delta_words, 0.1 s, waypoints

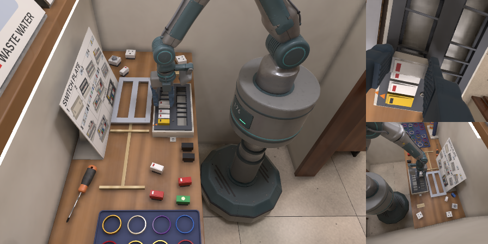R -25 799 781, 8 100 0, 100 -8 2, 44. Base. Camera 1731, 3 76 65, 100 -4 0

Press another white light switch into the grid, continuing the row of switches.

R down 16 tipaway 0 close 9 B500499500
